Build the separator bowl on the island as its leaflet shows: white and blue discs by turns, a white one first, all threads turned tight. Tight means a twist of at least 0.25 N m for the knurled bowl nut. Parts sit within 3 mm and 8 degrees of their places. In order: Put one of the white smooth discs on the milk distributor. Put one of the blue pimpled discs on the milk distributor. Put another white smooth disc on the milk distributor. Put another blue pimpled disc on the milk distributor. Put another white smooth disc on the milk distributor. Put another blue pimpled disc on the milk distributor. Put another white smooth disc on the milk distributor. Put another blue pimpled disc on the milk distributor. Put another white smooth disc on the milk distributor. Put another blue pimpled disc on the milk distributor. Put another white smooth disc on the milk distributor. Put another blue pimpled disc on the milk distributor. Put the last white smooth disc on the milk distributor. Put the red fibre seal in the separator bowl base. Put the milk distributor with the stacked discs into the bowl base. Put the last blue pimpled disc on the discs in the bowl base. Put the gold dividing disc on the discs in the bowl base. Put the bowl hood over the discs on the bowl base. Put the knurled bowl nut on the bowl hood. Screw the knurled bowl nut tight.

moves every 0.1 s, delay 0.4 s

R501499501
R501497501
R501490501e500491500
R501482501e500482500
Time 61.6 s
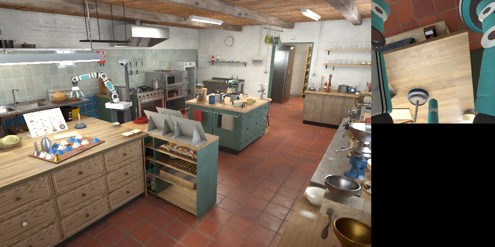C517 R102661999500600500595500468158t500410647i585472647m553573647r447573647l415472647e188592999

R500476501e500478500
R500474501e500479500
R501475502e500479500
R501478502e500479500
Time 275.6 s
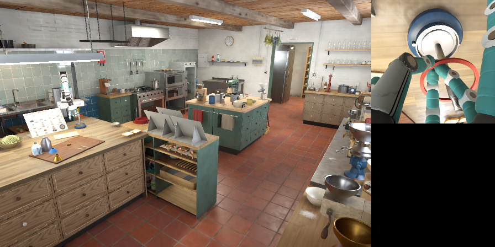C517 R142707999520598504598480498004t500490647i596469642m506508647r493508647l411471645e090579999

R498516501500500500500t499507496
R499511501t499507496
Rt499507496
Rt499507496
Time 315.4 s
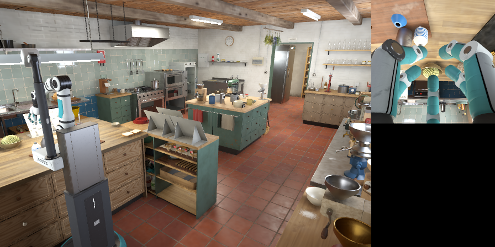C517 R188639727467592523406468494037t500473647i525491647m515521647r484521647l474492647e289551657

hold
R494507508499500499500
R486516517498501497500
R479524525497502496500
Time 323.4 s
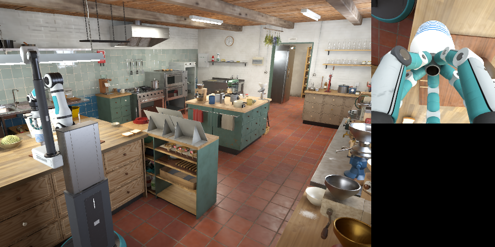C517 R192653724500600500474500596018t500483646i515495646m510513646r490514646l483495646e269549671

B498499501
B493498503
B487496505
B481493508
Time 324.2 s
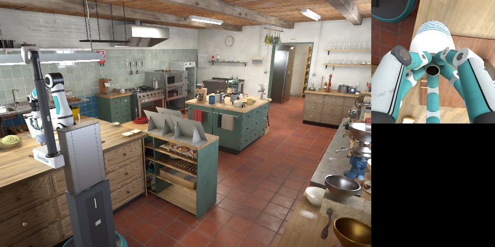C517 R195654722500600500472500596018t500483646i515495646m510513646r490514646l483495646e271549670

B458485518
B454484520
B450482522
B446481523
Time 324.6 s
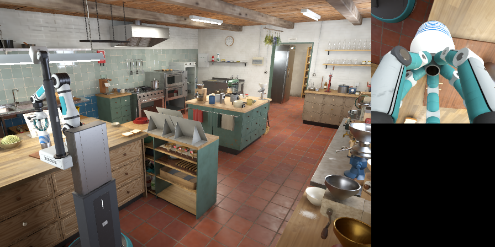C517 R206654714500600500468500595018t500483646i515495646m510513646r490514646l483495646e284549666

B443480524
B440479525
B438477527
B436476528
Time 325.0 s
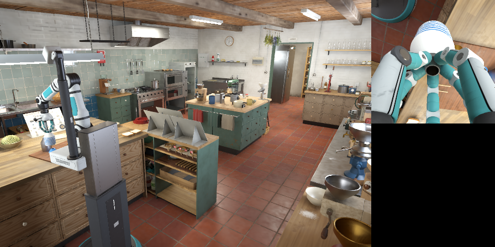C517 R224654703500600500462500593018t500483646i515495646m510513646r490514646l483495646e304549660

B435476528
B434476528
B433476529
B432475529
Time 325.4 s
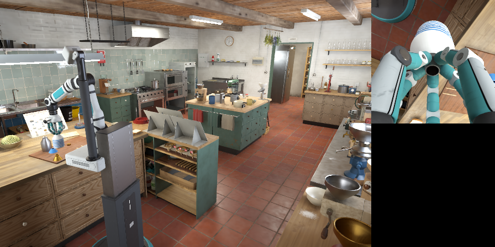C517 R249653690500600500455500589018t500483646i515495646m510513646r490514646l483495646e330549654

Rt500517490i480504488m488483488r512482487l520507488 B432475529
B432476529
B433476529
B435476528
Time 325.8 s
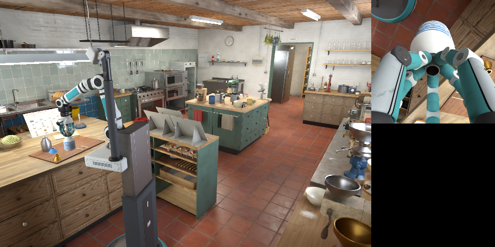C517 R276654679500600500447500585018t500483646i515495646m510513646r490514646l483495646e360549650

B437477527
B439478526
B441479525
B444480524
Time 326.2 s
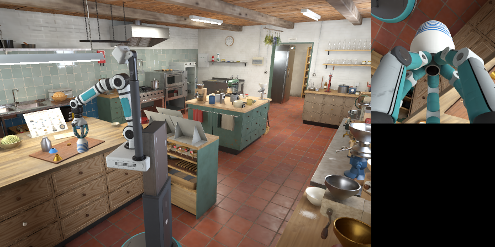C517 R305653669500600500440500580018t500483646i516495646m510513646r490514646l483495646e392549649

B448481523
B451482521
B455484519
B459486518
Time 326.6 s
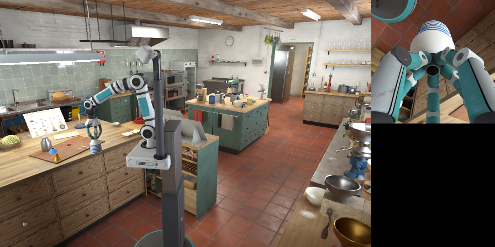C517 R332653664500600500434500575018t500483646i516495646m510513646r490514646l483495646e420549650

B463487516
R500499500 B468489513
Rm488483487r510481487l520508487 B473491511
B478492510
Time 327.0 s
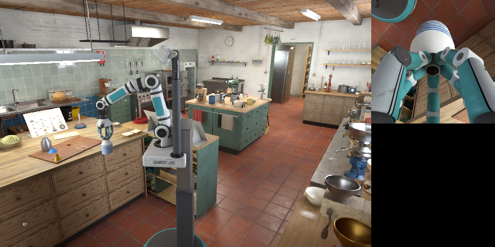C517 R353653661500600500429500570018t500483646i516495646m510513646r490514646l483495646e443549652

B483494508
B488496505
B493498502
hold
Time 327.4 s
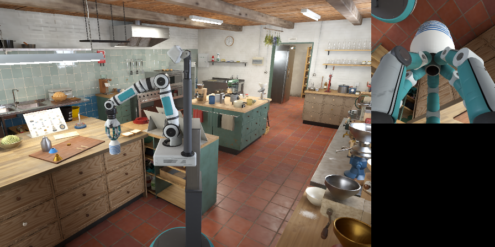C517 R367653659500600500426500568018t500483646i515495646m510513646r490514646l483495646e458549655

B496499502
B490497505
B484494507
B479492508
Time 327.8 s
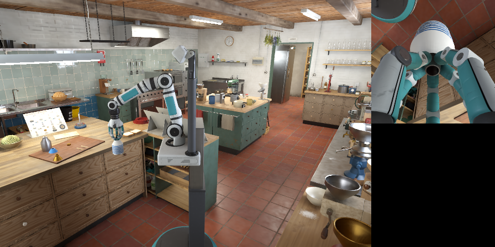C517 R372653659500600500425500567018t500483646i515495646m510513646r490514646l483495646e464549656

B474491511
B470490513
B465488515
B460486517
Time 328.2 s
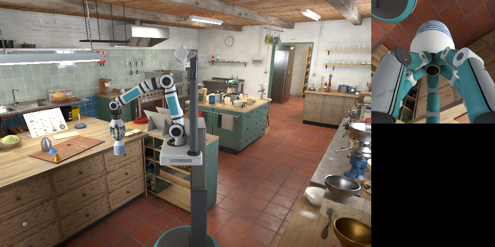C517 R376654658500600500424500565018t500483646i515495646m510513646r490514646l483495646e468549657

B456484519
B452482521
B448481523
Rt500517489i480503488r512482486l520509487 B445480524
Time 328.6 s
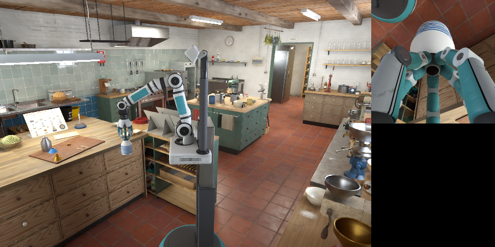C517 R390654658500600500422500562018t500483646i515495646m510513646r490514646l483495646e482549660

B442479525
B440478526
B438477527
B435476528
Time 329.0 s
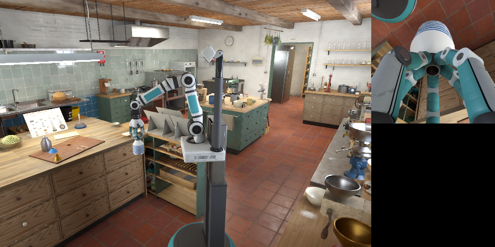C517 R413654659500600500418500557018t500483646i515495646m510513646r490514646l483495646e503549667

B434476529
B433475529
B432475529
B432475530
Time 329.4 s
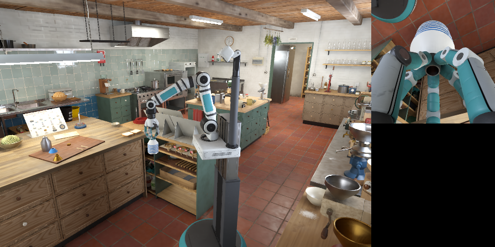C517 R440654662500600500413500550018t500483646i515495646m510513646r490514646l483495646e528549677

B433475530
Rt500517490r510481487l520508488 B433475529
B434476528
B436476528
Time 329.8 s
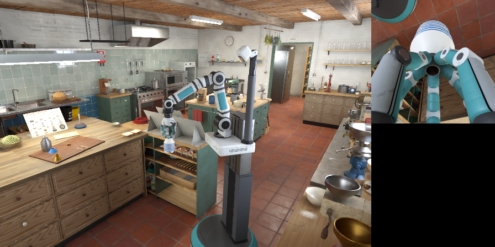C517 R470654667500600500409500542018t500483646i515495646m510513646r490514646l483495646e556549690

B438477527
B440478526
B443479525
B446480524
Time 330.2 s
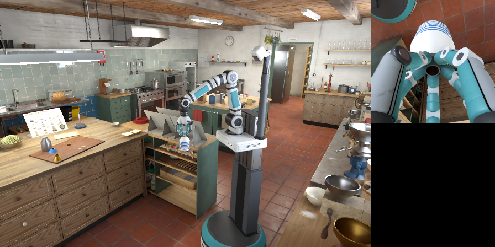C517 R499653676500600500406500533018t500483646i515495646m510513646r490514646l483495646e583549706

B449482522
B453484520
B457485518
B462486517
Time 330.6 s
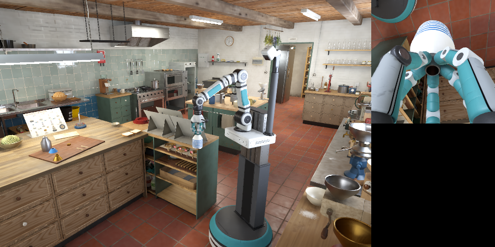C517 R524653685500600500403500526018t500483646i515495646m510513646r490514646l483495646e605549723

B466488515
B471490513
B476491510
B481493508
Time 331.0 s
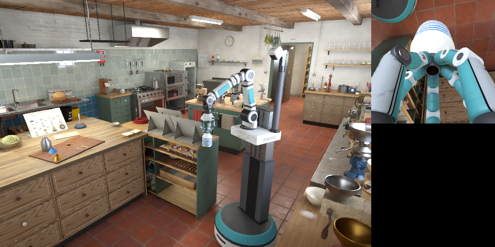C517 R543653694500600500402500520018t500483646i515495646m510513646r490514646l483495646e622549737

B486495506
B491497504
hold
B497500502
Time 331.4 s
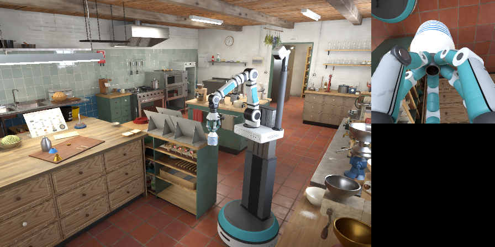C517 R554653700500600500401500516018t500483646i515495646m510513646r490514646l483495646e632549747

B493499506
B487498511
B482497515
B477496518
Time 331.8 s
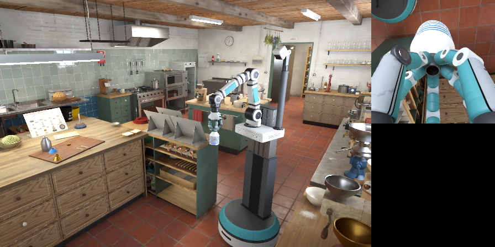C517 R556653702500600500401500515018t500483646i515495646m510513646r490514646l483495646e635549750

Ri481503489l520507487 B472495523
B467494527
B463493531
B459492534
